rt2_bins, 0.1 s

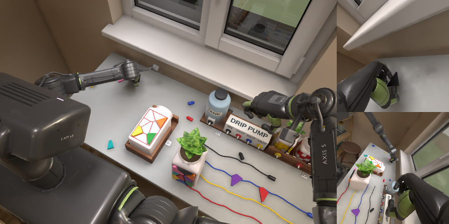R 423 -338 365, 0 1 -100, 33 94 1, 17, tips 17 24 107, 17 70 108, 6 44 74, -10 40 66, -21 39 59. L 603 213 27, 0 0 -100, -78 -62 0, 10, tips 17 -28 107, 18 -64 108, 6 -43 68, -10 -41 61, -22 -40 55. Base. Camera -13 -287 1032, 45 24 -86, 46 -89 0

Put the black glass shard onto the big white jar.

0 128 128 128 128 128 128 208 128 128 128 128 128 128 128 128 128 128 128 128 128 128 128 124 122 145 128 128 121 234 128 128 128 128 128 128 128 128 128 128 128 128 128 128 128 128 128 128
